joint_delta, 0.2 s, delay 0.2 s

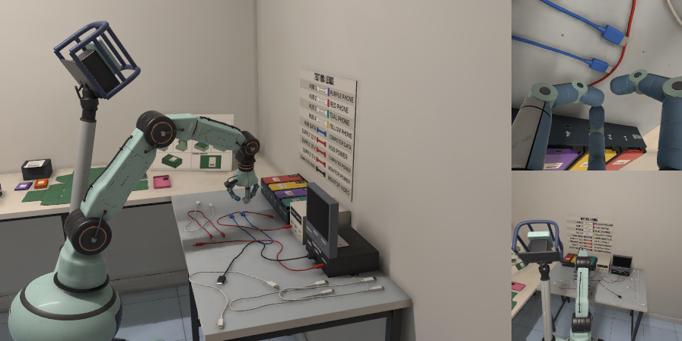R joints -19 21 79 10 63 -77, 518 231 61, -1 24 -97, -2 97 24, 17, tips 0 0 129, 21 12 133, -21 12 133. Torso joints 74. Base. Camera 171 -1407 710, 22 93 -30, 97 -24 -2

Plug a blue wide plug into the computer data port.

R500500500500500500516t500525475i500500500m500500500 B500500500
